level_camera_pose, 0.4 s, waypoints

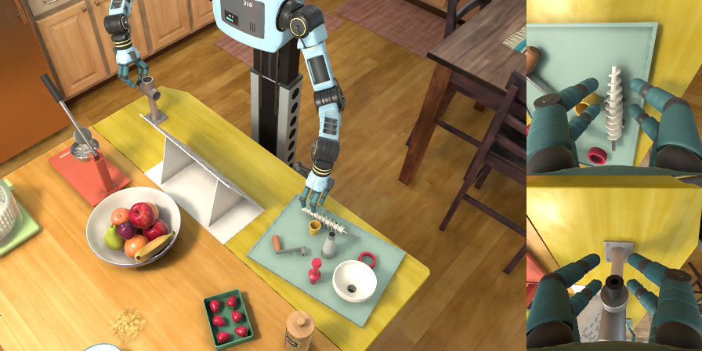R -471 1222 1460, 20 93 -30, 70 8 71, 32, tips 19 -24 131, 19 24 131, -19 24 131, -19 -24 131. L 174 1291 944, -12 98 -18, 56 21 80, 36, tips 19 26 131, 19 -26 131, -19 -26 131, -19 27 131. Base. Camera 1360, 1 77 63, 100 -1 0
R382805615520593470570508571032t500500500i500500500m500500500r500500500 L543823486488598482556521580036t500500500i500500500m500500500r500500500 B500500500

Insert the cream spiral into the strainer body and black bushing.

R383805615 L543824486488598482556521580036m500499500
